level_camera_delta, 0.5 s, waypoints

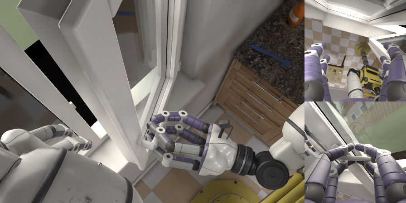R -19 774 213, -94 0 34, 29 53 79, 1, tips 29 -15 232, 29 11 231, -29 16 232, -29 -11 231. L -267 646 60, 0 100 0, 51 0 86, 202, tips 29 117 235, 29 -117 234, -29 -117 234, -29 117 234. Camera 2254, -3 93 37, 100 3 0

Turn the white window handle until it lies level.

R503463512545500485516t500494502i500510504m500510505r500490504 L501500500500500500500
